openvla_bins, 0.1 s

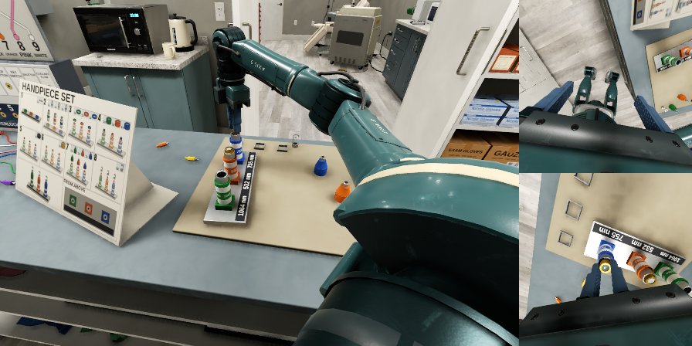R -69 -131 673, 0 79 62, 49 54 -69, 19. L -241 -38 135, 0 79 62, 68 -45 58, 110. Base. Head -47 38. Camera 455, 0 -79 -62

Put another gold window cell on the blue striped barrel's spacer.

128 130 129 128 128 128 30 128 128 128 128 128 128 255 128 128 128 128 128
